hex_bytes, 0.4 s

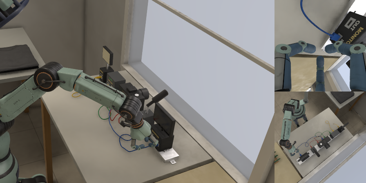R 139 979 1141, 37 90 21, 80 -43 42, 23, tips 0 -19 133, 17 10 133, -17 10 133. Base. Camera 1071, 5 53 85, 100 -10 0

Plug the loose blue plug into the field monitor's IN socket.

7F97F87E58277FB800CC58007B78028438298027BD82A802800800800
